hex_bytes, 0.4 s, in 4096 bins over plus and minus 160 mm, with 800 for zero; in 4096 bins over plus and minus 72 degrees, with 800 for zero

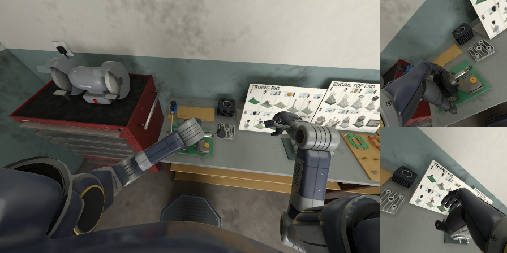R 377 472 319, 9 97 21, 35 -23 91, 47, tips 15 16 124, 22 78 125, 4 78 126, -13 78 122, -28 80 109. L 29 534 319, 0 100 1, -11 1 -99, 96, tips 15 12 123, 21 -109 123, 4 -107 125, -13 -108 122, -28 -104 102. Base. Camera 730, 0 82 57, 100 0 0

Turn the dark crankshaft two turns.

800800800800800800832800800800800800800800800800800800800800800800802A0E7B87FB8057FC0008008008008028198078008008008008107FC800800800800800800
